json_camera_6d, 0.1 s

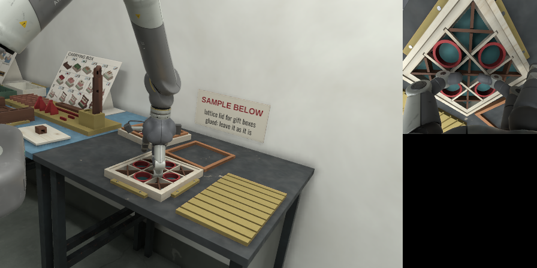R -141 110 969, -12 93 35, -22 -37 90, 30, tips 0 -27 157, 30 125 157, 0 26 160, -30 125 157. Camera 447, 11 -94 -31
{"arm": {"position": [-0.141, 0.110, 0.969], "rotation": [-0.967, -0.029, -0.253, -0.224, -0.373, 0.900], "gripper": 0.030, "thumb": [0.000, -0.027, 0.157], "index": [0.030, 0.125, 0.157], "middle": [0.000, 0.026, 0.160], "ring": [-0.030, 0.125, 0.157]}}

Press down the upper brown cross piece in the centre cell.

{"arm": {"position": [-0.143, 0.115, 0.971], "rotation": [-0.967, -0.030, -0.252, -0.223, -0.374, 0.900], "gripper": 0.031, "thumb": [0.000, -0.028, 0.158], "index": [0.030, 0.125, 0.157], "middle": [0.000, 0.026, 0.160], "ring": [-0.030, 0.125, 0.157]}}
